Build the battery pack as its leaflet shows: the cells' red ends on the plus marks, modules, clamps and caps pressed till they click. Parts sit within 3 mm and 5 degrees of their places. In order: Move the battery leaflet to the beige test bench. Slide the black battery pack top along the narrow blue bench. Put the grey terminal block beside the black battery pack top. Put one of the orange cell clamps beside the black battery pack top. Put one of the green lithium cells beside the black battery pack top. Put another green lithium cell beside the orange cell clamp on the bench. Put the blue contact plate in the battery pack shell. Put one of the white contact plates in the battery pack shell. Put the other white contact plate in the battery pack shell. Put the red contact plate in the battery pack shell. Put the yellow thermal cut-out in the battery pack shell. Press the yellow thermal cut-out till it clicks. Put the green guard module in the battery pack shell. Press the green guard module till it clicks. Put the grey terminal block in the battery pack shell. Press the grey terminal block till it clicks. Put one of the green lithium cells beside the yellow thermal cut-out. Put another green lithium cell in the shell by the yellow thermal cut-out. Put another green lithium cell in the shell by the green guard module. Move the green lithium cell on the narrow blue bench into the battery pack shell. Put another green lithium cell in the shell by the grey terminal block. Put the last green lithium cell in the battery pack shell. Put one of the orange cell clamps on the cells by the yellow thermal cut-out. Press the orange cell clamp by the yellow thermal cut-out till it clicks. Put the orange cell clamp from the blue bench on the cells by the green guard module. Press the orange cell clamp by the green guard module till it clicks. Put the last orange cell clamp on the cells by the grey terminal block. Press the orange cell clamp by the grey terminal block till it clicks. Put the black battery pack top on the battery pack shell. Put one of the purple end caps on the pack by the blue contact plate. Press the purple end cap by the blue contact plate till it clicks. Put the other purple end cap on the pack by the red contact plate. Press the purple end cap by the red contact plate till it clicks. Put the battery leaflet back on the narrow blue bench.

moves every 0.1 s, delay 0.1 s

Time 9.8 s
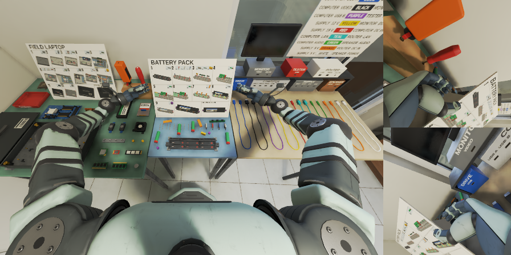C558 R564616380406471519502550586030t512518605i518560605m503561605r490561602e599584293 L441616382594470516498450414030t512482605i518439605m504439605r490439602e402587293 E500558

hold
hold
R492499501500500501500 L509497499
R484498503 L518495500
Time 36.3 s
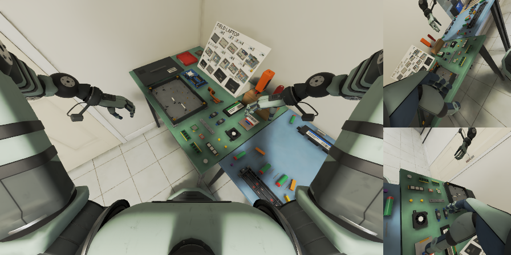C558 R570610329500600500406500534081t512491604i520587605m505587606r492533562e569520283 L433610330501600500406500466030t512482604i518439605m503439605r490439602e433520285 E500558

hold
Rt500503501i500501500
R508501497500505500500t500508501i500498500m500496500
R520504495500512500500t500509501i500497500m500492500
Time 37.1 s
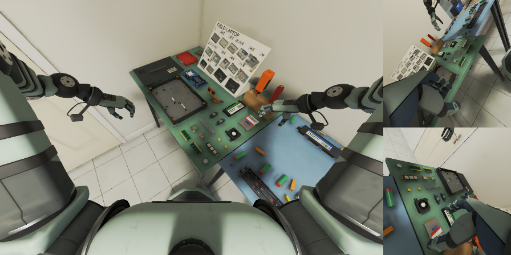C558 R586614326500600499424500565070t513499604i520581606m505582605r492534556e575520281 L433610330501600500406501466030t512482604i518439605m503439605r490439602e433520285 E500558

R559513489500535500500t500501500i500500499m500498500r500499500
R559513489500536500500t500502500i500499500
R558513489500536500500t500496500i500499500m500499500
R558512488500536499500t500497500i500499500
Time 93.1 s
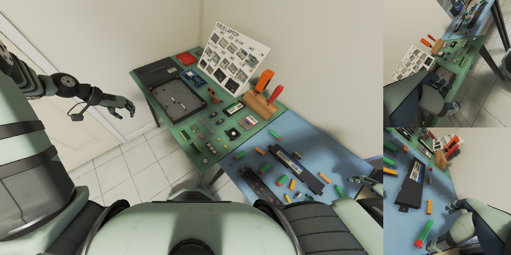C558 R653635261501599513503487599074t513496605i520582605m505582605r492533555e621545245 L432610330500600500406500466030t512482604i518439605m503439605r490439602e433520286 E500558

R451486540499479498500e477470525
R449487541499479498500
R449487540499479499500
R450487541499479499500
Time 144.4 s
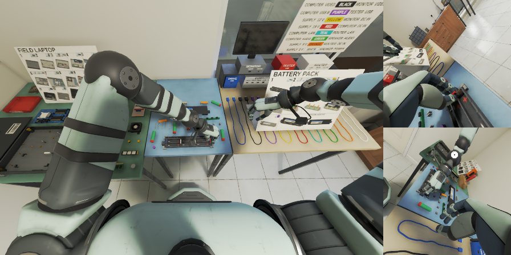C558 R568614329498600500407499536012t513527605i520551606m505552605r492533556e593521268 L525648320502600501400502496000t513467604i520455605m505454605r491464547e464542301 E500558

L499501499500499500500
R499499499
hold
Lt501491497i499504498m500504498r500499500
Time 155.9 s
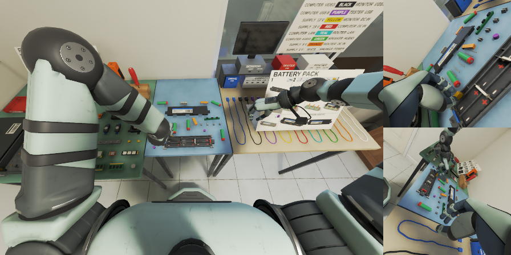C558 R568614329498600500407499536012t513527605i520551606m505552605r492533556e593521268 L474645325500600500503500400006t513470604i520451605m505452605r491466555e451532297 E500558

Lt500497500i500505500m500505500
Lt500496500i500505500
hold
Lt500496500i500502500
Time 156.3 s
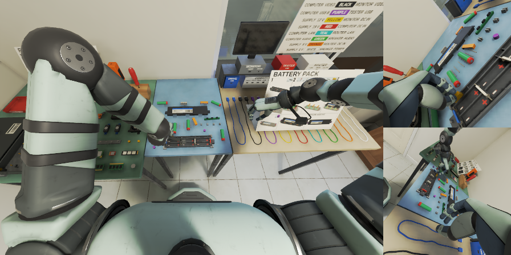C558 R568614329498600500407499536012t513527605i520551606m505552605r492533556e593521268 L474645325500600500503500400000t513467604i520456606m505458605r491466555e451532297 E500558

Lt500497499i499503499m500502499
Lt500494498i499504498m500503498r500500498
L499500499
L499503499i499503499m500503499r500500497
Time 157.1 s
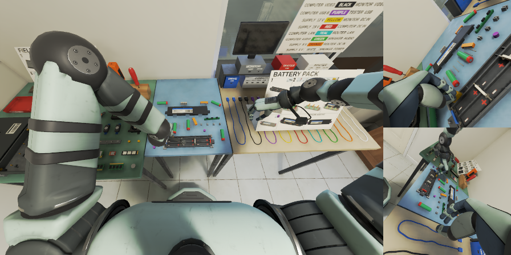C558 R568614329498600500407499536012t513527605i520551606m505552605r492533556e593521268 L474647326500600500503500400000t513465604i519459605m505459605r491466552e452534299 E500558

hold
Lr500499499
hold
R498500500500501500500t500499500i500502500m500501500 L499502498
R490506506500508500500t500497500i500503500m500503500 L499492498t500499499i500497500m500497500r500500501e494495497
R480512513500516500500 L498480498t500507500i501490502m501489501r500501504
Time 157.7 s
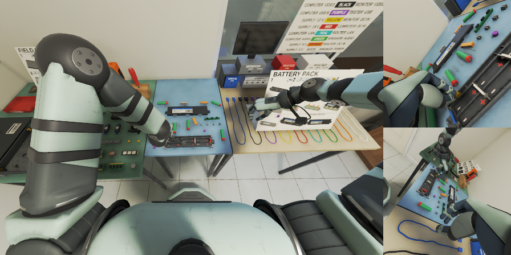C558 R568614330498600500407498537012t513527605i520552606m505552605r492533556e593521269 L474647326500600500503500400000t513466604i519459605m505460605r491465550e452535299 E500558

R468519521500525500500 L495468500500503500500t500513500i502484501m501487500r500501505
R461524526500531500500 L489463500500508500500i500488500m500487501r500501504
R460525527500533500500 L478468501500517500500t500508500i500492499m499492500
R461524526500532500500 L468476502499524500500r500500501
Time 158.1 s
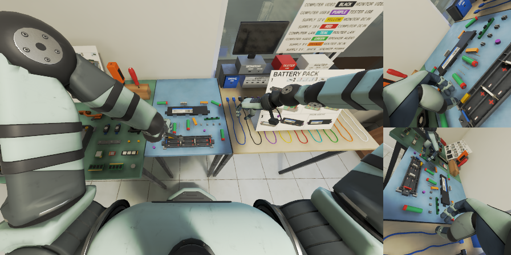C558 R556622338498600500424499565018t512524605i520554606m505554605r492533556e588523276 L472636326500600500498500400016t513475604i521446606m506447605r491466554e443526292 E500558

R461523526500531500500 L463480503499529500500
R461524527500532499500 L462481503500532500500m500499500
R462525526501532500500 L461481503501534500500
R464525524501530500500 L460480503501535500500e446522458
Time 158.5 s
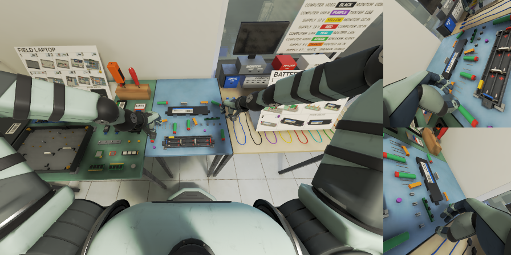C558 R541632349499600499460500592018t512524605i520554606m505555605r492533556e573527290 L459627327500600499460499408023t513479604i520443605m505443605r491466555e409526277 E500558

R473523518501523500500 L459479503500535500500
R486520510501512500500 L459479504500536500500
R498514503 L462480504500534500500
L469483502500529501500
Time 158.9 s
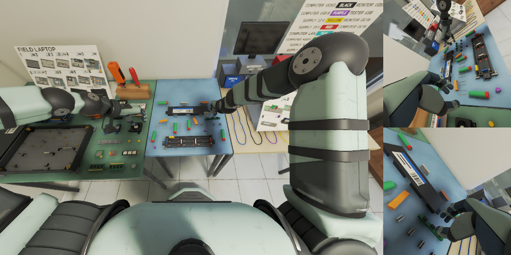C558 R530642357499600500491500600018t512524605i520554606m505555605r492533556e556535299 L442618329501600500420501439024t513479604i520443605m505442605r491466555e392533262 E500558

R502501499500500500500 L478488501500521501500
R501500498 L489494499
L497498499
hold
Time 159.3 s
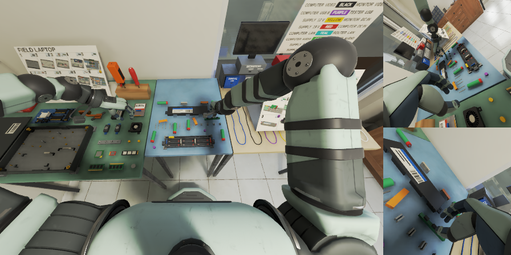C558 R530644357499600501492499600018t512524605i520554606m505555605r492533556e555537299 L431613330501600500406501466024t513479604i520443605m505442605r491466555e392533262 E500558

L501499499
hold
L501499499500501500500
R502499499 L502500499
R503499499 L503500499
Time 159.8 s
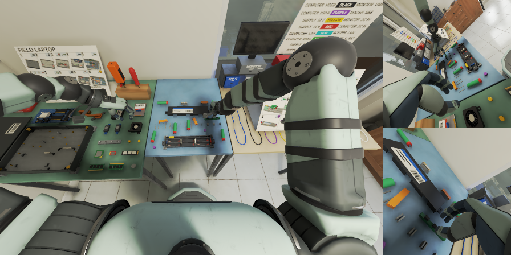C558 R530644357499600500492499600018t512524605i520554606m505555605r492533556e555537300 L431613331501600500406501467024t513479604i520443605m505442605r491466555e392533262 E500558

hold
hold
R501500499
hold
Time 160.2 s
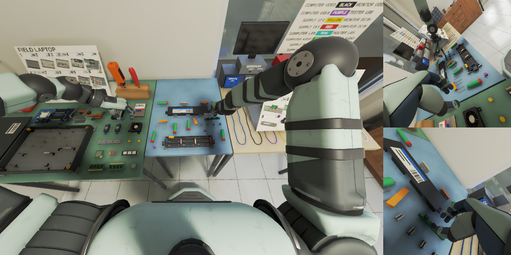C558 R531644357499600500492499600018t512524605i520554606m505555605r492533556e555537299 L432613331501600500406501467024t513479604i520443605m505442605r491466555e392533263 E500558

R501503499
R500508498
R500511498500499499500
R501512499
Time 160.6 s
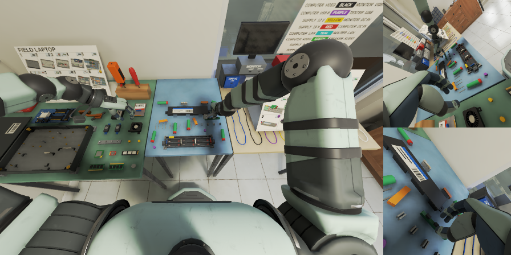C558 R531646357499600500492500600018t512524605i520554606m505555605r492533556e555538300 L432613331501600500406501467024t513479604i520443605m505442605r491466555e392533263 E500558

R501511499
R501510499
R501508499
hold
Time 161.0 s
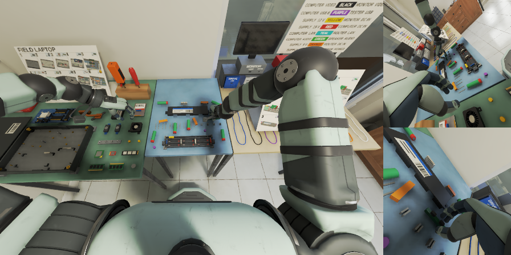C558 R531651357500600500491500600018t512524605i520554606m505555605r492533556e554541302 L432613331501600500406501467024t513479604i520443605m505442605r491466555e392533263 E500558

hold
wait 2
Rt500503500i500497500m500498500
Rt500506500i500494500m500495500
Ri500494500m500495500
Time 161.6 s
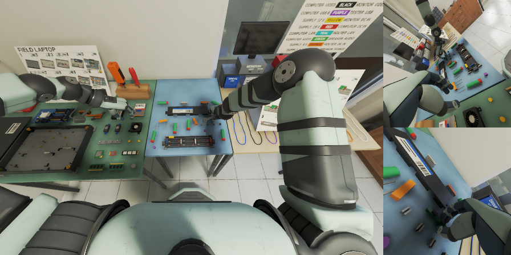C558 R531652357500600500491500600015t513525605i520553606m505554605r492533556e554542303 L432613331501600500406501467024t513479604i520443605m505442605r491466555e392533263 E500558

Rt500505500i500494500m500495500
Rt500505500i500494500m500495500
Rt500501500i500497500m500495500
Rt500503499i499497499m500499499
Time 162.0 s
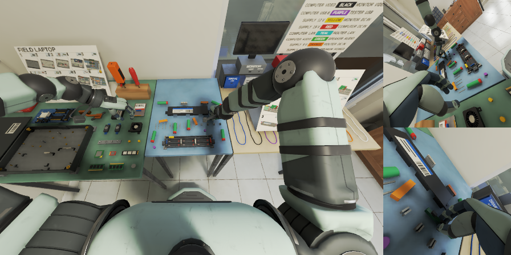C558 R531652357500600500491500600006t512530605i521547606m505548606r492533556e554542303 L432613331501600500406501467024t513479604i520443605m505442605r491466555e392533263 E500558

Rt501508497i499496498m500498498r500500499
Rt501512496i499495498m500497498r500500497
hold
Ri499494498m499495498
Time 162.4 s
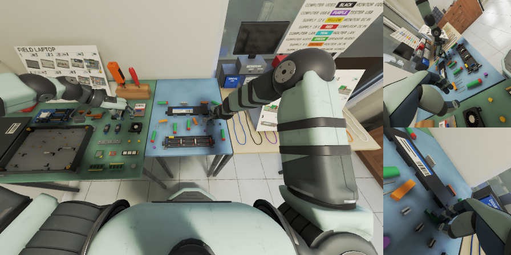C558 R531652357500600500491500600004t512531605i521547606m506548605r492534554e554542303 L432613331501600500406501467024t513479604i520443605m505442605r491466555e392533263 E500558

Rr500500498
R500497499i498494498r500500498
R500487498
R497478495r500500498
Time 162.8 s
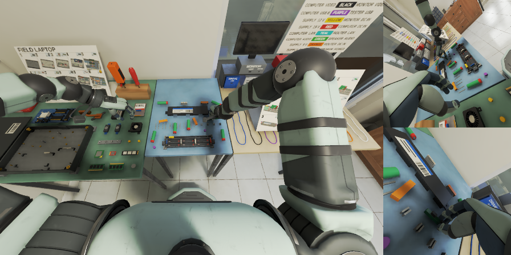C558 R530651357500600500491500600004t512531605i520546606m505548605r492534551e554542302 L432613331501600500406501467024t513479604i520443605m505442605r491466555e392533263 E500558

R486475486500501500500
R473479475500502500500t502510497m500496498r500500498 L501499498
R461487465500502500500
R454495459500503500500
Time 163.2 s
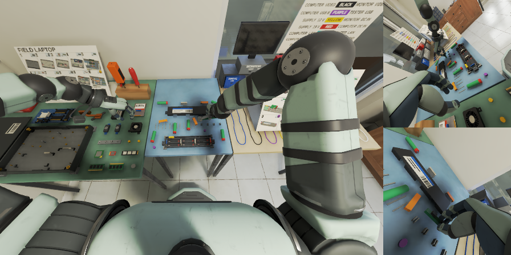C558 R522642350499600501493499600004t512531605i520546606m505548605r492534549e550534298 L432613331501600500406501467024t513479604i520443605m505442605r491466555e392533263 E500558

R452500457500503500500r500501499e459499490
R453501458500503500500e469506496
R459501461e481513503
R466502468500502500500e488518508
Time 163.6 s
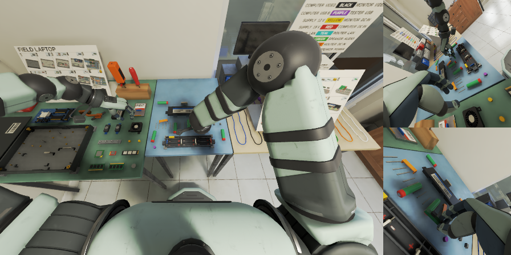C558 R503641333499600501496499600004t512530605i520546606m505548605r492534548e536533294 L432613331501600500406501467024t513479604i520443605m505442605r491466555e393533263 E500558

R480507481r500501499e494521511
R492510492e500520512
R499507497
R501503499
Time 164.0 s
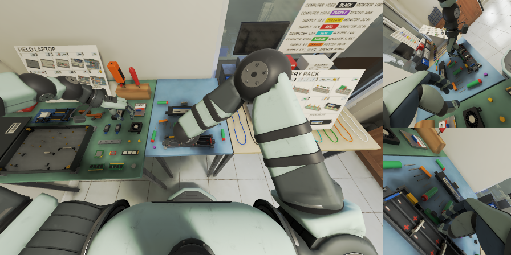C558 R495644326500600501498499600004t512530605i520546606m505548605r492535547e532540298 L432613331501600500406501467024t513479604i520443605m505442605r491466555e393533263 E500558

R501500499
hold
hold
hold
R501501500502503501500e499506503
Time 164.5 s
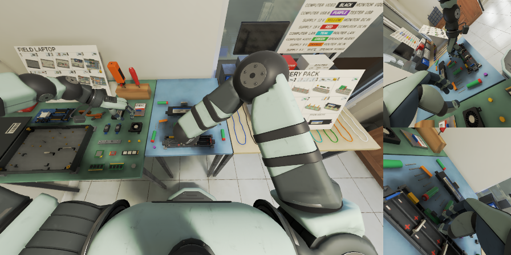C558 R495644326500600501497499600004t512530605i520546606m505548605r492535547e532541298 L432613331501600500406501467024t513479604i520443605m505442605r491466555e393533263 E500558

R501503500503505502500
R501505500503504502500e498512505
R501505499e501512506
R501503499e503508505
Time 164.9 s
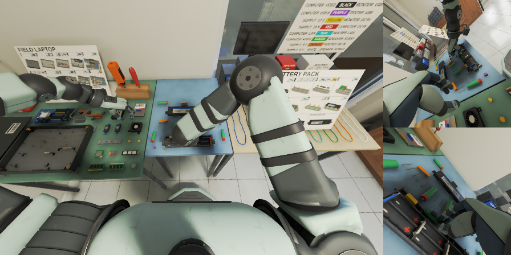C558 R495646326498600504502496600004t512530605i520546606m505548605r492535547e531544300 L432613331501600500406501467024t513479604i520443605m505442605r491466555e393533263 E500558

R501501499
hold
hold
R501500499
R501501499500501499500
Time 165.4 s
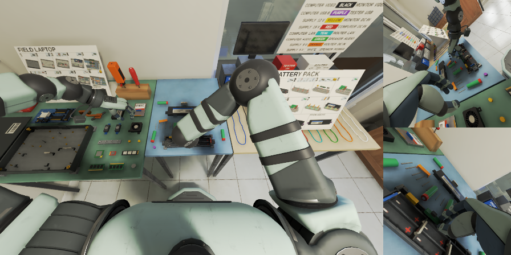C558 R495647326497600504503496600004t512530605i520546606m505548605r492535547e532546301 L432613331501600500406501467024t513479604i520443605m505442605r491466555e393533263 E500558

R501504499
R501505498500500500500
R501504499
R501501499
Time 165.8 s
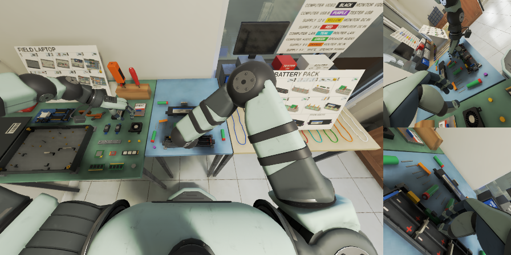C558 R495648326498600504503496600004t512530605i520546606m505548605r492535547e531547301 L432613331501600500406501467024t513479604i520443605m505442605r491466555e393533263 E500558

hold
hold
hold
hold
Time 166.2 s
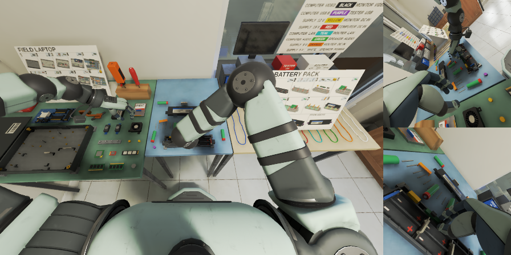C558 R495649326498600504503496600004t512530605i520546606m505547605r492535547e531547301 L432613331501600500406501467024t513479604i520443605m505442605r491466555e393533263 E500558

hold
hold
hold
hold
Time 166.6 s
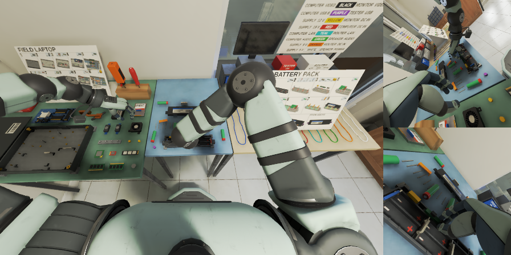C558 R495649326498600504503496600004t512530605i520546606m505547605r492535547e531547301 L432613331501600500406501467024t513479604i520443605m505442605r491466555e393533263 E500558

hold
hold
hold
hold
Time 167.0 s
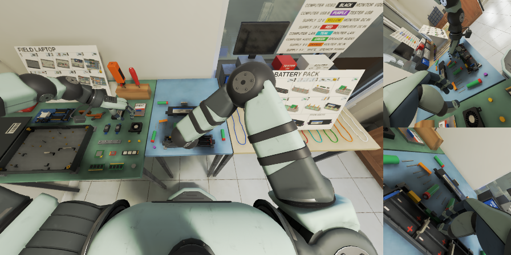C558 R495649326498600504503496600004t512530605i520546606m505547605r492535547e531547301 L432613331501600500406501467024t513479604i520443605m505442605r491466555e393533263 E500558

hold
hold
hold
hold
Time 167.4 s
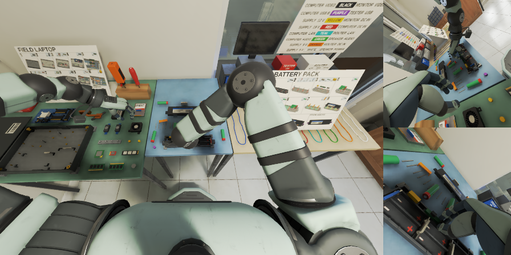C558 R495649326498600504503496600004t512530605i520546606m505547605r492535547e531547301 L432613331501600500406501467024t513479604i520443605m505442605r491466555e393533263 E500558

Rt500508497i499495498m500497499r500501500
Rt500503499i500498499m500499499
Rt500499500i500501500m500501500r500499500
Rr500499500
